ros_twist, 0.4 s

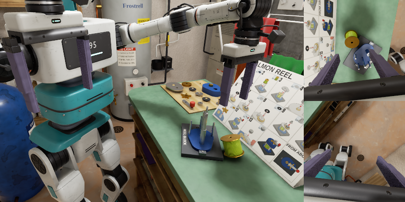R 297 -226 290, 0 0 -100, 0 -100 0, 128. L 604 139 212, 2 -2 -100, -45 -89 1, 83. Base. Camera 670 -462 476, -46 76 -45, 85 52 1

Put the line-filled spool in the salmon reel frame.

right_twist: {linear: {x: 0.000, y: 0.000, z: 0.000}, angular: {x: 0.00, y: 0.00, z: 0.00}}
right_gripper: {position: 0.128}
left_twist: {linear: {x: 0.043, y: -0.003, z: -0.166}, angular: {x: -0.01, y: -0.01, z: -0.02}}
left_gripper: {position: 0.084}
cmd_vel: {linear: {x: 0.000, y: 0.000}, angular: {z: 0.000}}
